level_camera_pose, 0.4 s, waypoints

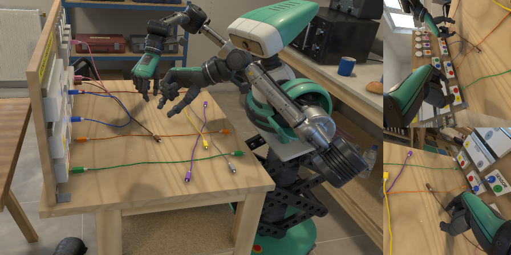R -94 480 1034, 13 99 5, -48 11 -87, 18, tips 15 24 124, 15 71 125, 7 44 74, -10 40 66, -21 39 60. L -30 389 767, -58 71 -40, 57 0 -82, 18, tips 16 -24 125, 15 -70 125, 6 -43 74, -10 -40 66, -21 -39 60. Base. Camera 569, 4 50 87, 100 -9 0
R476620508513599505452511413018t500500500i500500500m500500500r500500500l500500500 L492597442442571460557500418018t500500500i500500500m500500500r500500500l500500500 B500500500

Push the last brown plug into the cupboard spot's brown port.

R483631486529592476428504430019l500500499 L492597441442571460557501418018m500501499
